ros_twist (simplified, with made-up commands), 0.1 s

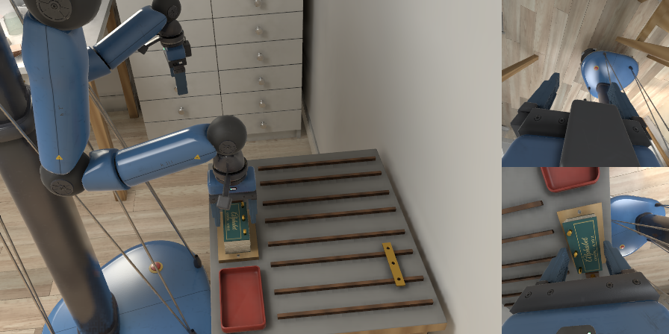R 294 -267 65, 0 0 -100, -98 22 0, 66. L 281 280 90, 0 0 -100, 0 -100 0, 94. Base. Camera 143 -1017 880, 19 73 -66, 95 -29 -5

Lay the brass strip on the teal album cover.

right_twist: {linear: {x: 0.108, y: -0.080, z: 0.057}, angular: {x: 0.00, y: 0.00, z: 0.00}}
right_gripper: {position: 0.032}
left_twist: {linear: {x: 0.000, y: 0.000, z: 0.000}, angular: {x: 0.00, y: 0.00, z: 0.00}}
left_gripper: {position: 0.094}
cmd_vel: {linear: {x: 0.000, y: 0.000}, angular: {z: 0.00}}
